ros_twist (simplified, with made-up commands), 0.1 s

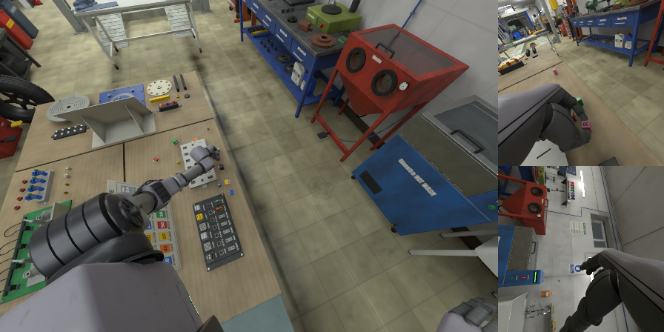R 509 -376 1269, 72 -62 -30, 67 53 52, 96, tips 15 -12 123, 26 105 124, 5 106 125, -16 106 122, -40 102 103. L 400 615 867, 24 -21 -95, -45 -89 8, 5, tips 15 -32 124, 22 -61 125, 5 -44 74, -11 -40 66, -27 -38 60. Base. Camera 201 51 1763, 31 38 -87, 78 -63 0

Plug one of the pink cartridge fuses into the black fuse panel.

right_twist: {linear: {x: 0.000, y: 0.000, z: 0.000}, angular: {x: 0.00, y: 0.00, z: 0.00}}
right_gripper: {position: 0.096}
right_thumb: {thumb_x: 0.000, thumb_y: 0.000, thumb_z: 0.000}
right_index: {index_x: 0.000, index_y: 0.000, index_z: 0.000}
right_middle: {middle_x: 0.000, middle_y: 0.000, middle_z: 0.000}
right_ring: {ring_x: 0.000, ring_y: 0.000, ring_z: 0.000}
right_little: {little_x: 0.000, little_y: 0.000, little_z: 0.000}
left_twist: {linear: {x: 0.000, y: 0.000, z: 0.000}, angular: {x: 0.00, y: 0.00, z: 0.00}}
left_gripper: {position: 0.000}
left_thumb: {thumb_x: 0.000, thumb_y: -0.012, thumb_z: 0.000}
left_index: {index_x: -0.001, index_y: 0.012, index_z: 0.000}
left_middle: {middle_x: 0.000, middle_y: 0.000, middle_z: 0.000}
left_ring: {ring_x: 0.000, ring_y: 0.000, ring_z: 0.000}
left_little: {little_x: 0.000, little_y: 0.000, little_z: 0.000}
cmd_vel: {linear: {x: 0.000, y: 0.000}, angular: {z: 0.00}}
